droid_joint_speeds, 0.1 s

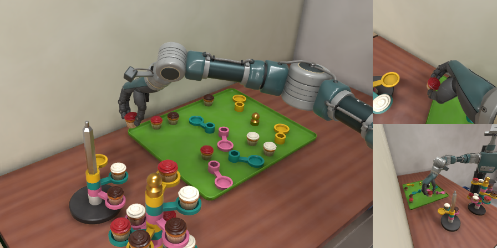R joints 89 52 -82 62 63 -66 55, 715 -424 170, 11 13 -98, 77 -63 0, 32, tips 15 23 124, 24 70 126, 6 70 126, -10 42 59, -21 41 54. Torso joints 624. Base. Camera 430 473 778, 13 -82 -56, -98 -18 4

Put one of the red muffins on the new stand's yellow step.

[-0.07, -0.35, 0.10, -0.30, 0.24, 0.28, -0.64, 0.82, 0.000, 0.000, 0.000, 0.000, 0.000, 0.000, 0.000, 0.000, 0.000, 0.000, 0.000, 0.000, 0.000, 0.000, 0.000, -0.002, 0.000, 0.000, 0.00]
